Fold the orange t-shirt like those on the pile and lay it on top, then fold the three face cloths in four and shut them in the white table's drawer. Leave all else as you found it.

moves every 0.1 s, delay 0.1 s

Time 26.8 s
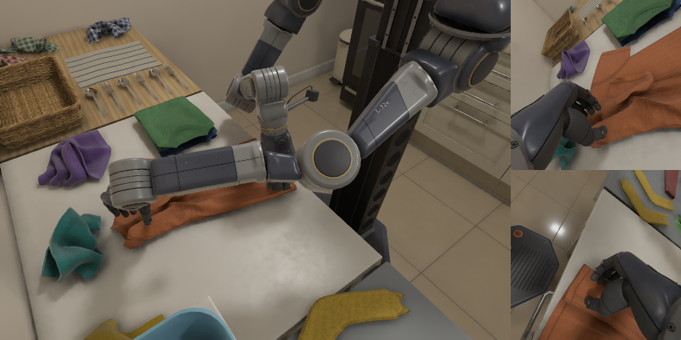C545 R516646395486594531539534415030t515524625i521569625m504570625r488570621l473572609e494630462 L439644362500600500564500423030t515475625i521431626m504431625r487430622l473428609e530590348

R502509500 L502511501
R501507500 L502509501
R501505500 L501506501
R501503501 L501504501
R500502501 L501502501
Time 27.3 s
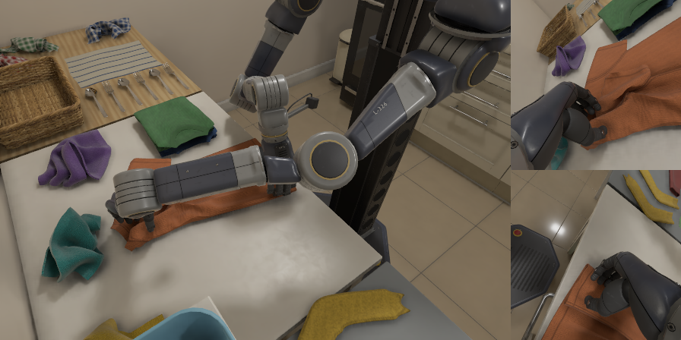C545 R516650395486594531539534415029t515524625i521569625m504570625r488570621l473572609e496632464 L440649363500600500564500423030t515475625i521431626m504431625r487430622l473428609e530592350

L501501500
hold
Ri500501500
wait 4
L502499500
hold
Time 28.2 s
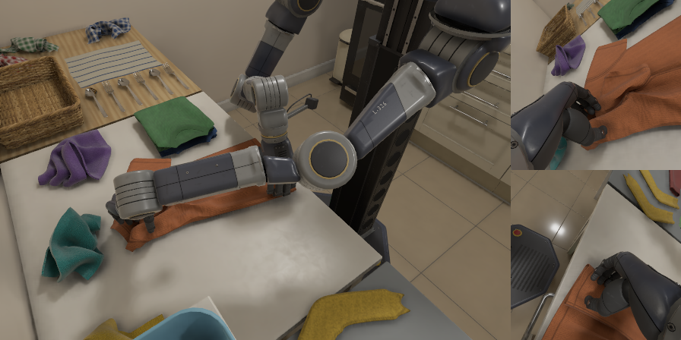C545 R516651395486594531539534415029t515524625i521569625m504569625r488570621l473572609e497632465 L440650363500600500564500423030t515475625i521431626m504431625r487430622l473428609e529592350

Rm501500501
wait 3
Ri500501500 L502499500t500494500i500506500m500505500r500505500l500505500
Rm499501500 L503500500
L503500499t500494500i500506500m500505500r500505500l500505500
L503500499t500494500i500506500m500505500r500505500l500505500
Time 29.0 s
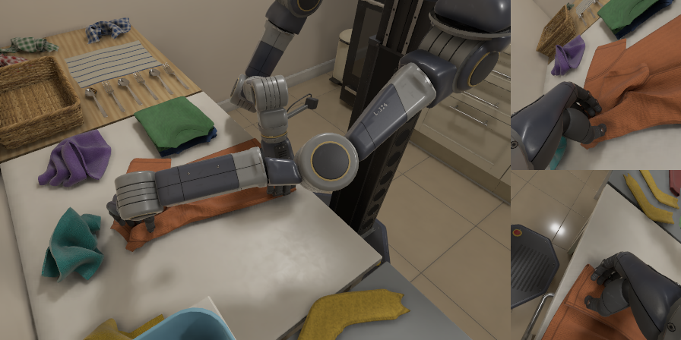C545 R516651395486594531539534415029t515524625i521569625m504569626r488570621l473572609e497632465 L440650362500600500564500423021t515471625i521436626m504435625r487435622l472432609e530593350

Ri500501501 L502500499t500495500i500506500m500505500r500505500l500505500
L502500499t500494500i500506500m500505500r500505500l500505500
L503499499t500494500i500507500m500505500r500505500l500505500
Rm500501500 L503500498t500494499i500507499m500505500r500505500l500505500
Ri500502500 L503500498t500494499i500507499m500505500r500505500l500505500
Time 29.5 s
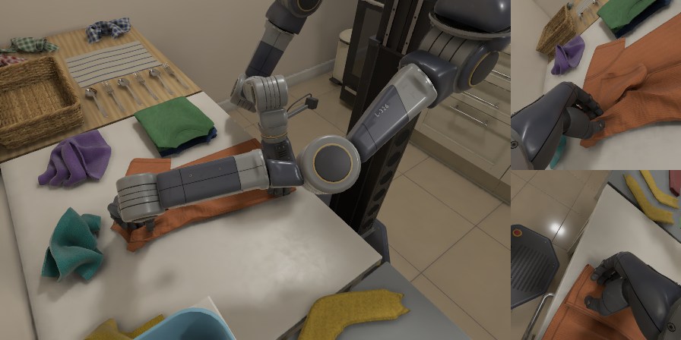C545 R516650395486594531539534415029t515524625i521569626m504569626r488570621l473572609e497632465 L441650361500600500564500423006t515463625i521444626m504442625r487442622l472439609e531593349

L502500499t500494500i500507499m500505500r500506500l500505500
L502500499m500505500r500506500l500505500
Lt500493499i500507498m500506499r500506500l500505500
Lt500496498m500506499r500505500l500505500
Lt500495498i499504499l500505500
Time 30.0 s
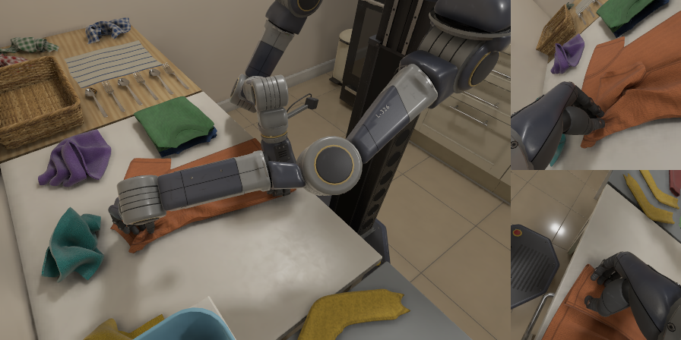C545 R516651395486594531539534415030t515524625i521569625m504569625r488570621l473572609e497632465 L441651360500600500564500423000t515462626i522447626m504447626r487450622l472446609e531593349

Lt502477491i498512495m500505497
Lt505460481i497520491m501508495
Lt507450470i497527486m501511492
hold
hold
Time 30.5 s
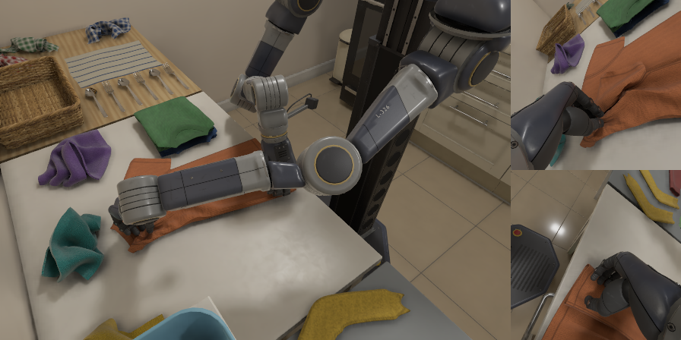C545 R516651395486594531539534415030t515524625i521569625m504569625r488570621l473572609e497632465 L441651360500600500564500423000t513460625i521448626m503449625r487453622l472451609e531593349

hold
Lm504512494
hold
L501498500
L502496499501500500500m497514493
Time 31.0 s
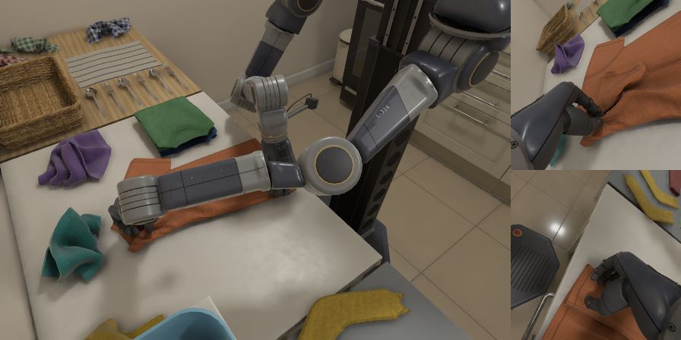C545 R516651395486594531539534415030t515524625i521569625m504569625r488570621l473572609e497632465 L441650360500600500564500423000t513459625i522448626m509447626r487453622l472451609e531593349

L504494497502500501500
L505493496502500502500
R501501500 L505492495503500503500
L506492494503500503500
L507493493504500503500
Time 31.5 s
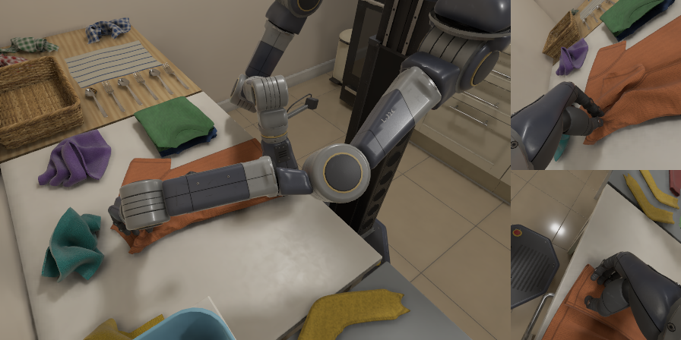C545 R516651395486594531539534415029t515524625i521569625m504569625r488570621l473572609e497632465 L443647358496600504564505423000t513459625i522448626m509447626r487453622l472451609e534594346

Ri500502500m501500500 L507495491504500503500
L508497489504500503500
R502501500 L509499488505500504500e509503492
R503500499m500501500 L510499487505500504500
R503500498 L511500486505500504500
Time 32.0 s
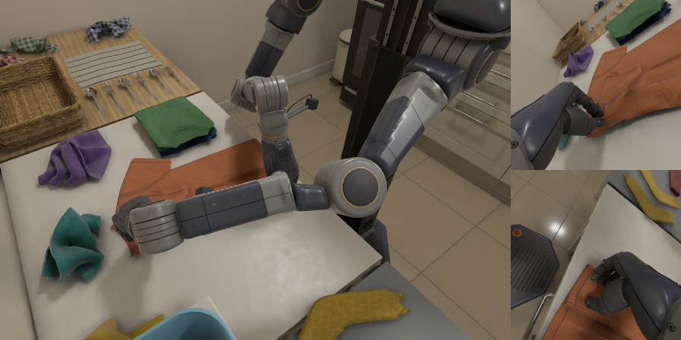C545 R517651395486594531539534415029t515524625i521569625m505569625r488570621l473572609e497632465 L446645352490599512563516424000t513459625i522448626m509447626r487453622l472451609e539597341

R503500498 L511500486505500504500
R504500497 L510500485505500505500
R504501497m499501501 L510502486506500505500
R505501497i500503501 L509503487506500505500
R505500496i500503501 L509504488506500505500
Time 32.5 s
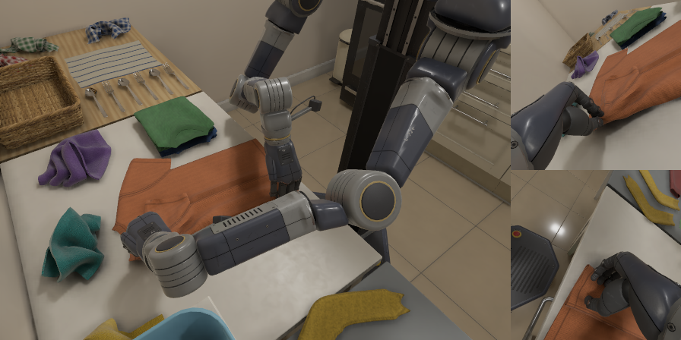C545 R518651393486594531539534415029t515524625i521569625m504569625r488570621l473572609e496631463 L451646345481596522561529426000t513459625i522448626m509447626r487453622l472451609e545601338

R505500496 L509505489505500504500
R505500496m500502500 L508505489505500504500
R505501496 L508504490505500504500
R504501496 L507503491504500503500
R504500497 L507503492503500503500
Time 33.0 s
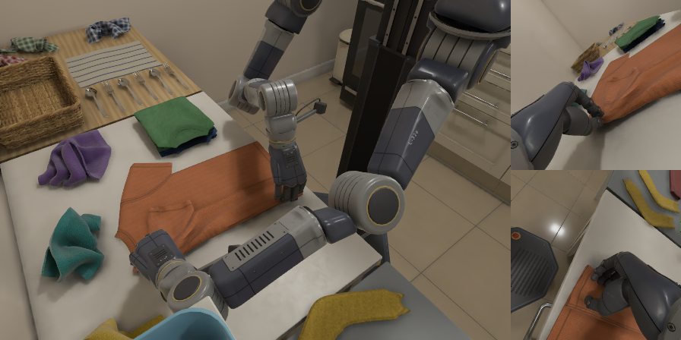C545 R521651391486594531539534415029t515524625i521569625m504569625r488570621l473572609e496630460 L455649338474591532558541430000t513459625i522449626m509447626r487453622l472451609e546602338

R504500498 L506502494503500503500
R503501498i501504501 L506502495503500502500
R502501499 L504500496502500502500
Rm500501501
L501499501
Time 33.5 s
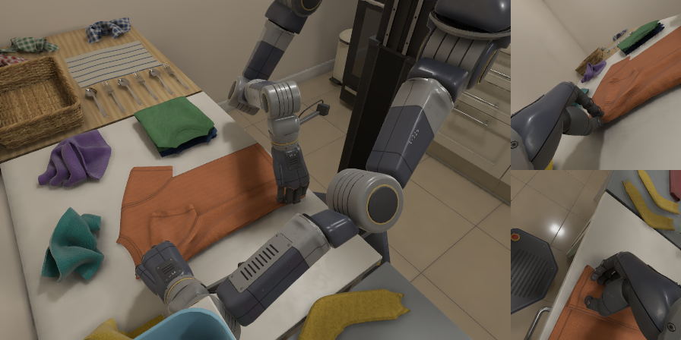C545 R522651389486594531539534415029t515524625i521569625m504570625r488570621l473572609e495630459 L457650335470588536556547432000t513459625i522449626m509447626r487453622l472451609e545601338

hold
hold
R501500501t500502500i499500500m501500500r500494500l500495500 Lt508456474i497525487m496514493r500499500l500499500
Rt500508498i500496499m500498499r500493500l500493500 L501499502499500499500t505473487i498513494m496506496r500493500l499494501
R501499500t500503500i500498500m500497500r500498500l500498500 L500499502t503499497i499495499m497494498r499482502l499486501
R501498501t500507498i500496499m500498499r500497500l500497500 L500499502t504513500i500485500m499488499r500482500l500483500
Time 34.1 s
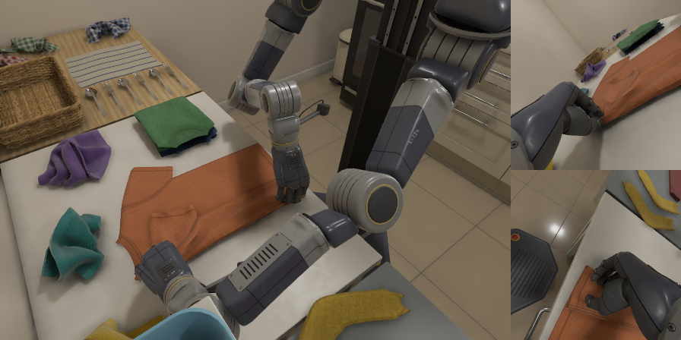C545 R522651389486594531539534415024t515529624i521567625m504568625r488565621l473567609e495630458 L457650335471589536556546432000t511459624i521448626m505446626r487449622l471448610e545600338

R500497501t501511497i500494498m500497499l500498500 L500498503499500500500t504516500i501481500m499487500l501488500
R500496501t500498500i500501500m500499500r500502500l500502500 L501498503499500499500t503517501i500486499l501494499
R501495501i500502501m500500501r500503500 L501498502499500499500t500507500i500496499m500497500l501496499
R501494501 L501497502499500499500t500501500i500502500
R500493501499500500500 L501497502498500499500t499498500
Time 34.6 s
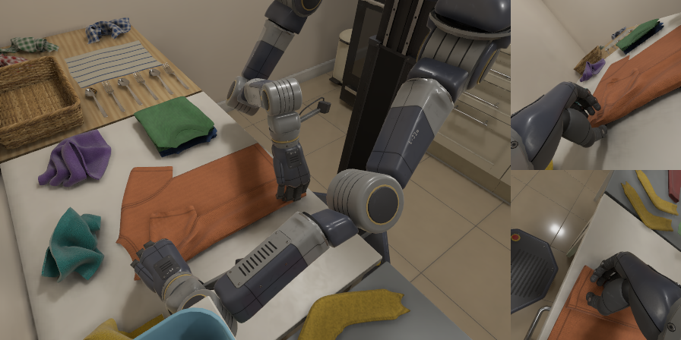C545 R522649389486594531539534415021t515530624i521566625m504566625r487566621l472569609e495629457 L456650336472589535557545431028t516475624i521431625m504432625r487433622l472432609e545601338

R499492502498500499500 L501495503497500498500m500501500
R497488505497500499500 L501489503496500497500
R494485508496500498500 L501484504496500496500
R492482512496500498500 L502479504495500496500e507496491
R489480514496500498500 L503475504495500496500
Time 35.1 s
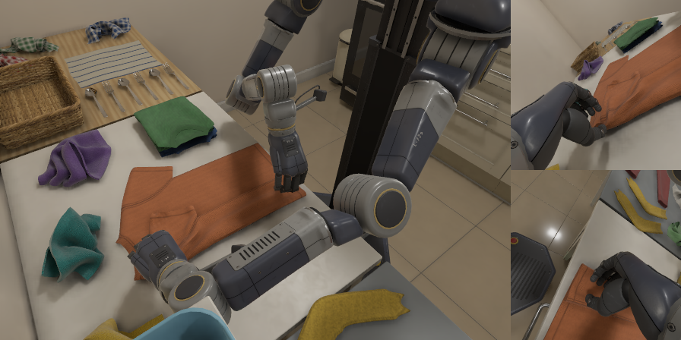C545 R520642391488596526540529413023t515528624i521566625m504566625r487567621l472569609e494629459 L457645336477593529559537428025t515473624i521433626m504434625r487433622l473431609e548602336

R487481515496500498500 L504475504495500496500
R486482517496500498500 L504477505495500496500
R483485519496500498500e496500517 L506481506495500496500
R480488520496500498500e490497524 L509486507495500496500
R475490523495500498500e485494532 L516489509495500496500
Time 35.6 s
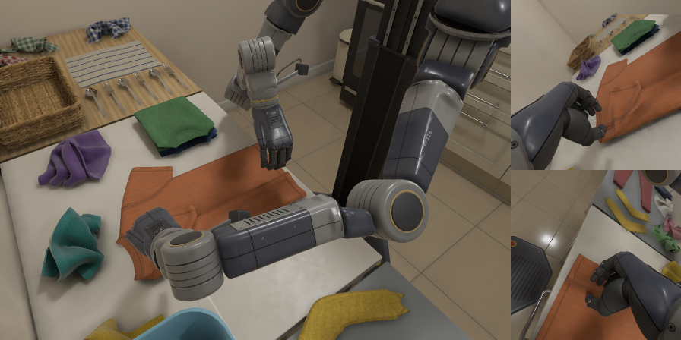C545 R512633400492598518541520411023t515528624i521566625m504566625r487567621l472569609e493630466 L459633338484597519562525425025t515473624i521433626m504434625r487433622l473431609e552599332

R470490527495500498500e484491539 L523490513495500495500
R465491530496500498500e485487544 L530490516495500495500
R460492531496500498500e487484548 L534491518495500496500
R457493530496500498500e491482548 L538493520495500496500
R456493528496500498500e497486538 L540493521496500496500
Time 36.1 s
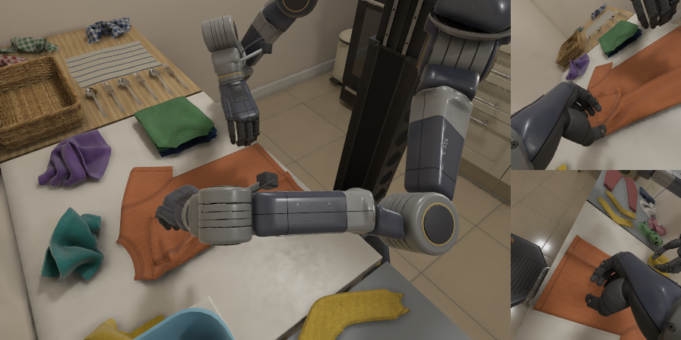C545 R495629413495599510542511410023t515528624i521566625m504566625r487567621l472569609e486625488 L472629344491599510563513424025t515473624i521433626m504434625r487433622l473431609e563603328

R457494524496500497500e501492524 L540494521496500495500
R459496518496500497500e500495514 L538496520495501495500
R462498509496501499500e496494507 L535497519496501496500
R465499502497501499500 L531499521498501497500
R465500497499500500500 L528501526e516509505
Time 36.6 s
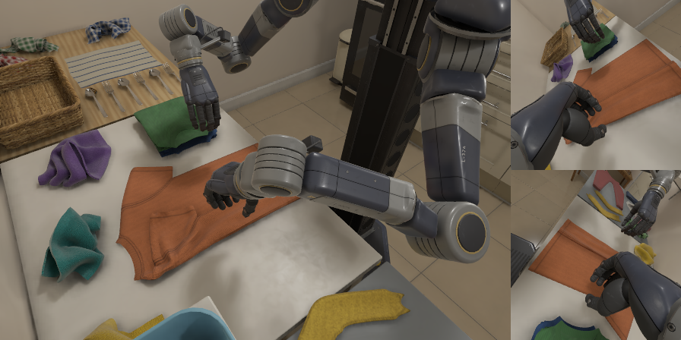C545 R470626424500600500541500409023t515528624i521566625m504566625r487567621l472569609e486620501 L495626356499600501564501423025t515473624i521433625m504434625r487433622l473431609e577608328

R464501493 L525502533500501499500
R462501491 L521503540500501500500
R461502490 L518505544500501500500
R463502489 L515505546500501500500
R466503489 L511505546
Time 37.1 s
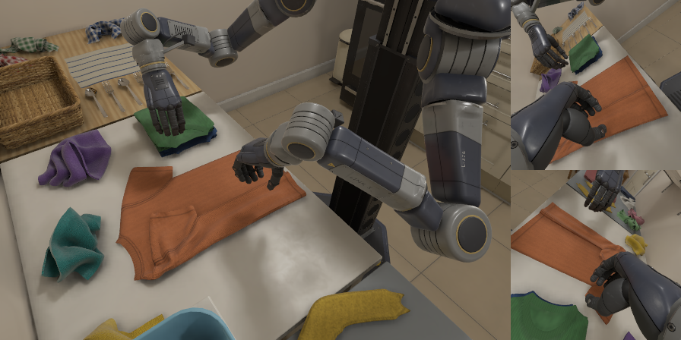C545 R449627420500600500542500409023t515528624i521566625m504566625r487567621l472569609e476612497 L507628376500600500563500422025t515473624i521433625m504434625r487433622l473431609e583615333

R470503490 L507506543500501500500e489506506
R474503490e486486489 L504506539500502500500
R478503491 L500506534
R482504492 L497506531
R486505493500499500500 L496507528
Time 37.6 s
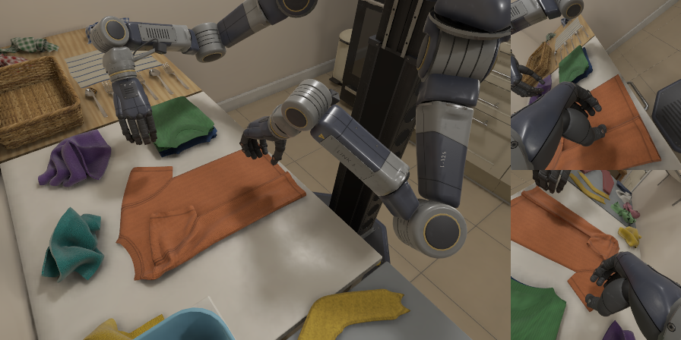C545 R434629414500600500542500409023t515528624i521566625m504566625r487567621l472569609e468605490 L509631398500600500561500421025t515473624i521433626m504434625r487433622l473431609e577619337

R487506493 L496507526
R488507493 L496508525
R489508493500499501500 L495508525
R490509493 L495508524
R492510494 L495509523
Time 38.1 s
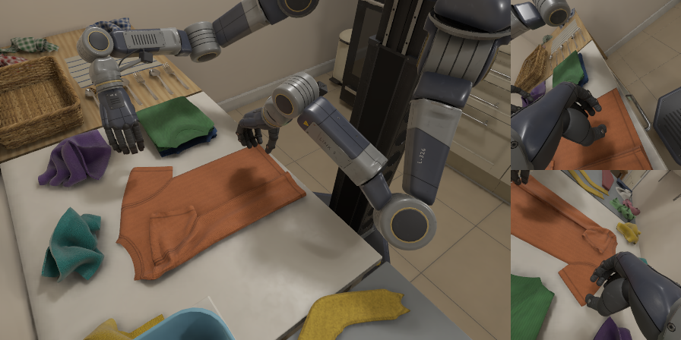C545 R426634410500600500544500410023t515528624i521566625m504566625r487567621l472569609e464602484 L506636413500600500561500421025t515473624i521433626m504434625r487433622l473431609e569621342

R493510494 L495509521
R495510494500499500500 L494508521
R496509495 L494508520
R497509495 L494508518
R499509496 L494508517
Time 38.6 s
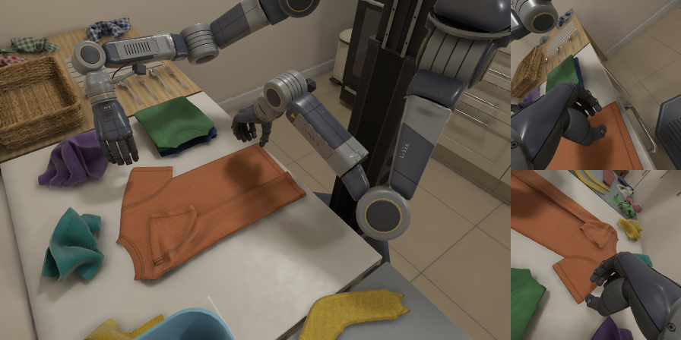C545 R422639407501600500544500410023t515528624i521566625m504566625r487567621l472569609e463601479 L502641424500600500561500421025t515473624i521433625m504434625r487433622l473431609e561622347

R500508496 L495507515
R501505497500499501500 L497503509
hold
hold
L502500500
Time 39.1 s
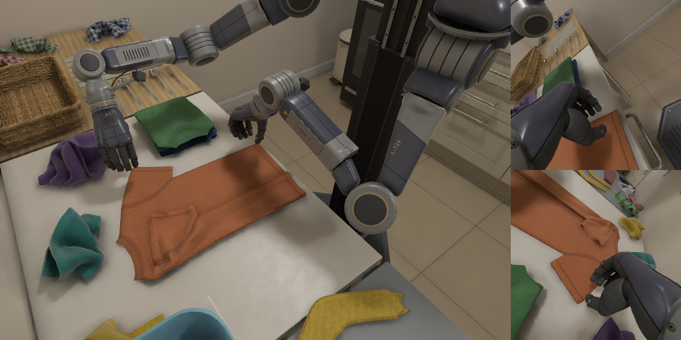C545 R422643406500600500545500411023t515528624i521566625m504566625r487567621l472569609e464601477 L500643429500600500561500421025t515473624i521433626m504434625r487433622l473431609e557622351

L502500500
hold
hold
R502498499 L501500499
Le499497497
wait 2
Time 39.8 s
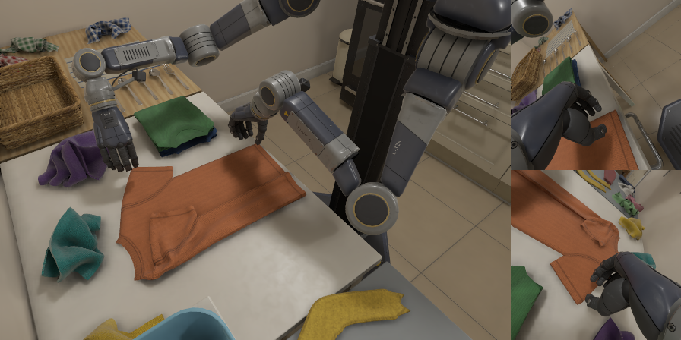C545 R422642406500600500545500411023t515528624i521566625m504566625r487567621l472569609e464601477 L500644429500600500561500421025t515473624i521433626m504434625r487433622l473431609e557622350

hold
R502501500 L501501500
R502503500 L502503500
R501506500500499500500 L502505500500501500500
R501508501 L502507500
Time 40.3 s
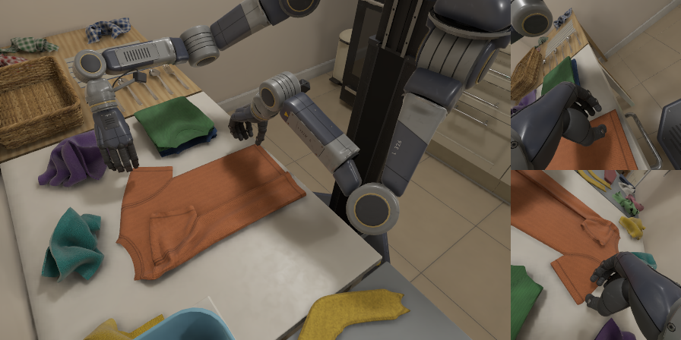C545 R422643406500600500545500411023t515528624i521566625m504566625r487567621l472569609e464602477 L500645429500600500561500421025t515473624i521433625m504434625r487433622l473431609e558622350

R502509501500499500500 L502508500500501500500
R502510501500498500500 L503509501500502500500
R502511500 L503510501500502500500
R502511500500498500500 L502510500
R502509500 L502509500500501500500
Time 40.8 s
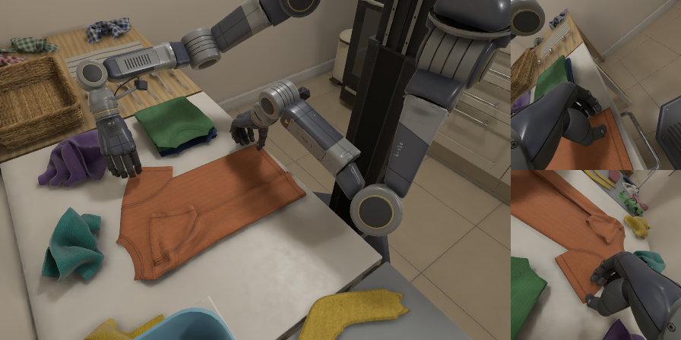C545 R422650406500600500548500412023t515528624i521566625m504566625r487567621l472569609e465603476 L501650429500600500558500419025t515473624i521433626m504434625r487433622l473431609e560623350

R502508501500499500500 L502508501500502500500
R502506501 L502505501
R501504500 L502503500
hold
Rt500500501i500501500
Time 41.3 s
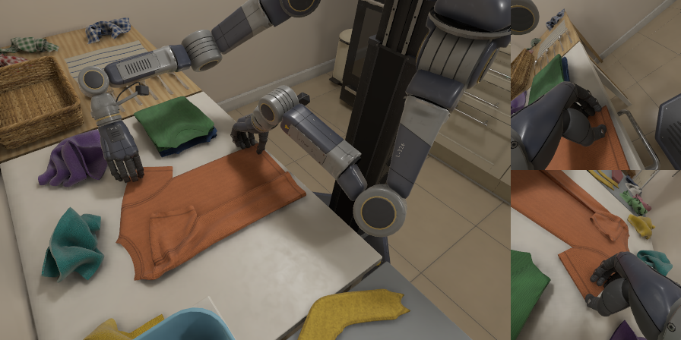C545 R423653406500600500549500413023t515527624i521566625m504566625r487567621l472569609e465604475 L501653430500600500557500418025t514473624i521433625m504434625r487433622l473431609e562625351

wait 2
R502501500t500504500i500497500m500496500r500496500l500496500 L501501499t501497501i500505500m500504501r500505500l500504500
R503502498t500506500i500496500l500495500 L502501498t501496500m500504500r500506500l500505500
R503502498i500496500m500495500r500495500 L503502497i500506500m500505500r500506500
R503502498t500506500i500496500m500495500r500495500l500495500 L503502497t500495500i500506500m500506500r500506500l500504500
R503502498t500506499i500496500m500495500r500495500l500495500 L503502497i500506500r500506500l500504500
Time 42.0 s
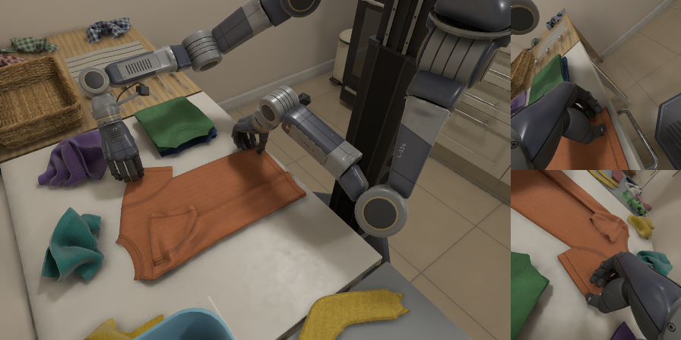C545 R423653406500600500549500413016t515531625i521562625m504562625r487563621l472565609e465604475 L502653429500600500557500418017t515470624i521438626m504437625r487439622l472435609e563625351

R503502498i500496500m500495500r500495500 L503502497t500497500i500506500m500505500r500506500l500504500
R503502498t500506500i500496500m500495500r500495500l500495500 L503502497t501496500i500506500m500505500r500506499l500504500
R503502498t500504500i500496500m500495500r500495500l500495500 L502502497t501496500i500506500m500505500r500506499l500504500
R503502499500499500500t500504500i500496500m500495500r500495500 L502502498t500496500i500507499m500505500r500506500l500504500
Rt500505500i500496500m500495500r500495500l500495500 Lt500496500i500507498m500505500r500505500l500504500
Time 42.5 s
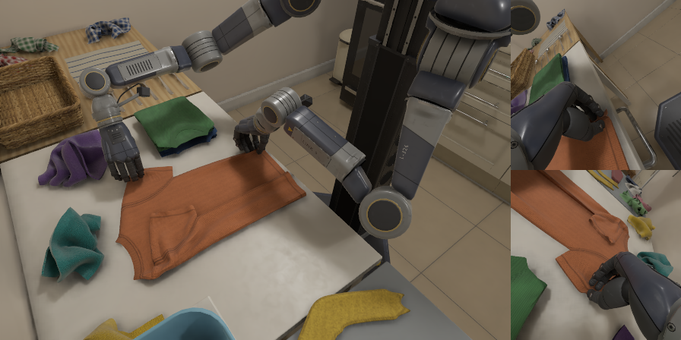C545 R424653404500600500549500413003t515538625i521556625m504555625r487555622l472558609e465604474 L503653428500600500557500418003t515464624i521446626m504445626r487447621l472441609e565625350

R501502500500500500500t500505500i500495500m500495500r500495500l500495500 Lt500495500m500505500r500504500l500504500
Rt500506500i500495500m500495500r500495500l500495500 Lt500496500m500506500l500505500
R501503500t500504499i500494499m500495499l501496500 Lt501490497i499507498m500503499l500506500
Ri500496499m500498499 Lt504472488i497517493m501508495
Rt502522492i499489496m500493497 Lt506458475i496525487m501512492
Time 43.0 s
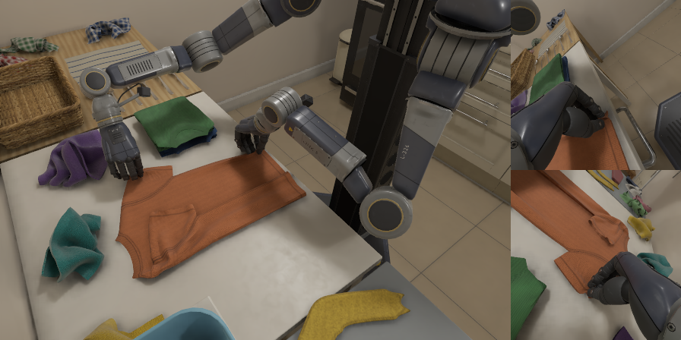C545 R424652404500600500549500413000t515539626i521552626m504550626r487548622l472551609e465604474 L503653428500600500557500418000t514463625i522449626m504450626r487453622l472448609e565625350

R501503501t504538481i498481491m501489494l500499500 Lt507455472i495527486m501514492
Rt507548471i497475486m502486492
Rt507547471i497475486m502486492
Rt507543473 Lt507455472
Ri497478488 Lm500515492
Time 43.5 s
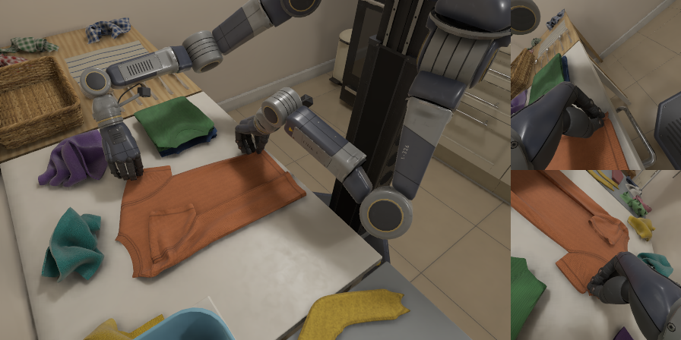C545 R424653404500600500549500413000t513547624i521548625m502550626r487547622l472549609e465605474 L503653427500600500557500418000t514461624i522451625m505450626r487453622l472451609e565625350

R501502500 L501502500500500500500
R502498499501500500500 L501501499501500501500
R503493498502500501500 L501499499
R504488496502500501500 L502498499502500501500
R505485495503500501500 L502496498503500502500
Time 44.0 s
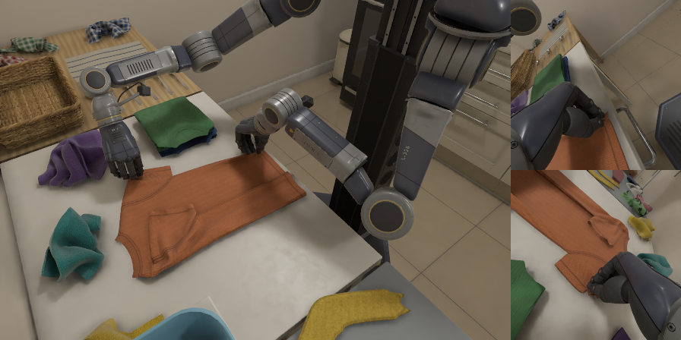C545 R424651403499600501549502413000t514548623i522549625m503551626r487547622l472549609e465604474 L503652427499600501557501418000t514461624i522451625m504451626r487453622l472451609e566625350

R506483494503500502500 L503495498503500502500
R507483493503500502500 L503495498503500502500
R508482490503500502500 L503495497503500502500
R509481488503500502500 L503494497503500503500
R511481486503500502500 L504494496504500503500
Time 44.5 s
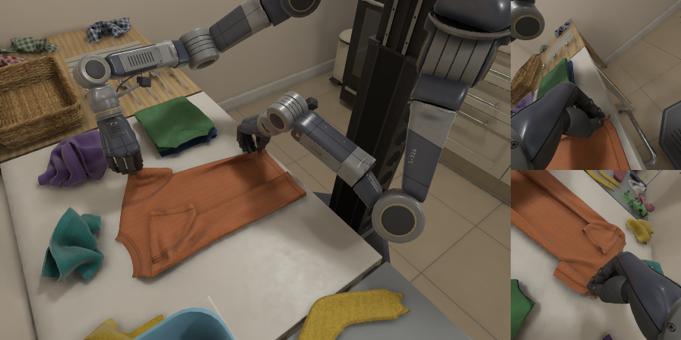C545 R427642399496600507549508413000t514548623i522549625m503551626r487547622l472549609e464601473 L504650426495600507557509418000t514460624i522451625m504451626r487453622l472451609e571627349

R513481483504500502500 L505495495504500502500
R515482480504500502500e494487486 L505495494504500503500
R516484478504500503500 L505495494504500503500
R518485477504500503500 L506495494504500503500e516500497
R519488475504500502500 L506496493504500503500
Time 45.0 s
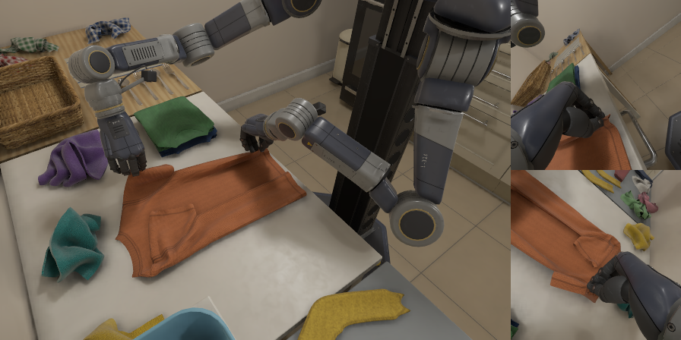C545 R434632389491599514549517414000t514548623i522549625m503551626r487547622l472549609e461596467 L505647423490598515556518419000t514460624i522451625m504451626r487453622l472451609e579629349

R520491474505500502500 L506497493505500503500
R521494473505500503500 L506498493505500503500
R521497472504500503500 L506498492504500503500
R520500472504500503500 L506499493504500503500
R519503474504500503500 L506500494505500503500
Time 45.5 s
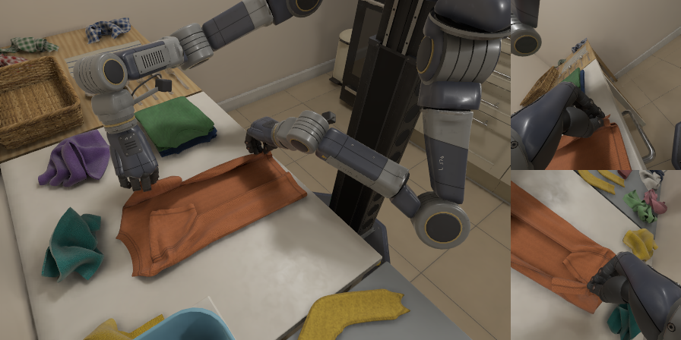C545 R445629374487596523548527416000t514548623i522549625m503551626r487547622l472549609e462591453 L508646420484596523554528421000t514460624i522451625m504451626r487453622l472451609e590628348

R519506475504500503500 L506501494505500503500
R518508477504500503500e509492474 L506502494504500503500
R516510479504500503500e510492475 L505502494504500503500
R514512481504500502500e512494477 L504502495504500503500
R513514483503500502500 L504503496504500503500
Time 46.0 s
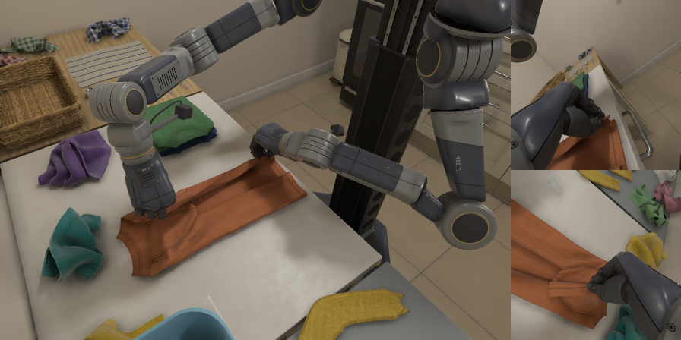C545 R454634361482593532546536419000t514548623i522549625m503552627r487547622l472549609e467587439 L510646416478592532553538424000t514460624i522451625m504451626r487453622l472451609e600626346

R511514486503500502500 L503503497504500503500
R509514489503500502500 L503503497503500502500
R507513492503500502500 L503504498503500502500
R506513494502500502500 L502503498503500502500
R505512495502500502500 L501502499502500502500
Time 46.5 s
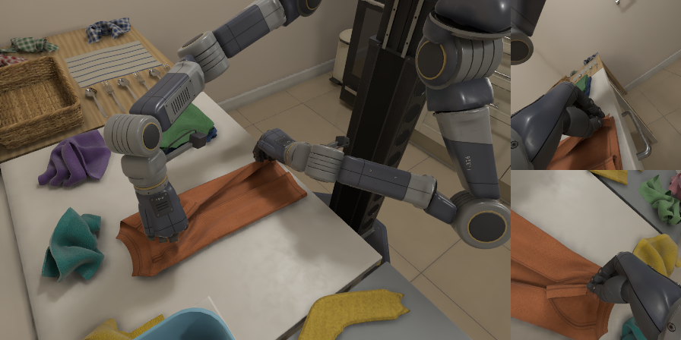C545 R458641354479590538544543421000t514548623i522549625m503552627r487547622l472549609e473586429 L512648414474589538551546427000t514459624i522451625m504451626r487453622l472451609e606625346

R504511496502500502500 L502503500502500502500
R503509498502500501500 L501503500502500501500
R502508499501500501500 L501502500502500501500
hold
Lt509459474
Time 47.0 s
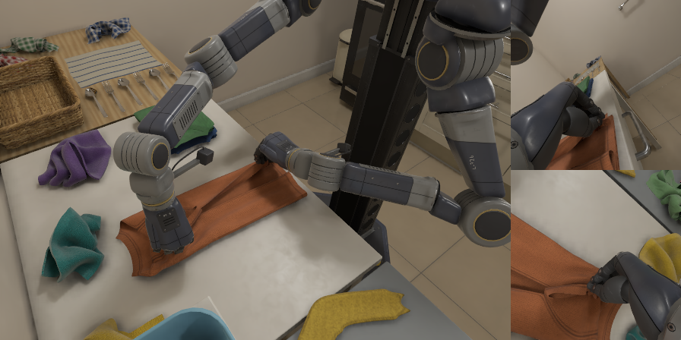C545 R460647352477588541543547423000t514548623i522549625m503552627r487547622l472549609e478586424 L512649414471586541549550429000t513457623i522452625m504449627r487453622l472451609e609624347

hold
Lm502517491
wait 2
L500500502t509459474
R501500502
hold
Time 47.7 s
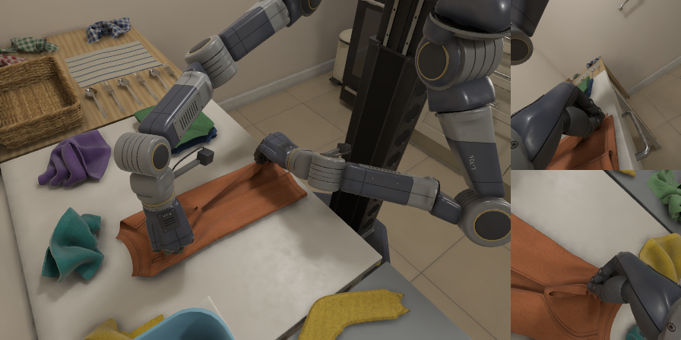C545 R460647352477588540543547423000t514548623i522549625m503552627r487547622l472549609e478586424 L512649414472586541549550429000t513457623i522452625m503449627r487453622l472451609e609624347

R500499502
hold
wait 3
R501498500497500498500t508538474 L501499500496500498500
R502498499493500496500t506528483i498486493m502490494r500504501l499504501 L502498499493500495500t507469482i497515492m502510493r500496501l499496501
R503498499492500495500t503502496i499503499m501504497r500512501l499509501 L502498499492500494500t504493496i499499498m501496497r500488501l499490501
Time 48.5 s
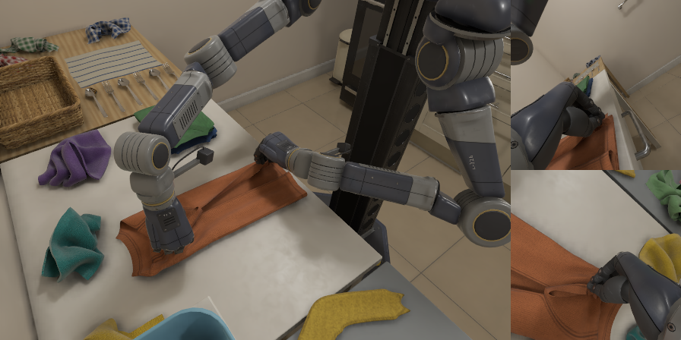C545 R460647352478589539544545422000t514548623i522549625m503552627r487547622l472549609e477587425 L512649414473588539550548428000t513457623i522452625m503449627r487453622l472451609e608624346

R503497499491500495500t501480501i500514500m501516500r500515500l499518500 L502499499491500494500t502514501i500484501m501486499r500479502l500482501
R503497498490500495500t501477502i501513500m501516500r500516499l500517500 L503498498490500494500t502519501i499481501m501487498r500485499
R503497497490500494500t501476503i501512500m501513500r500511499l501511499 L503498497490500493500t503522502i498482499m501487499r500490499l501492499
R504498497490500494500t500490501m500504499l501506499 L503498497490500493500t501511501i499492500m501494500l501495499
R504498497490500494500t500498500 L503499497490500493500t500502501i500499500m500498501
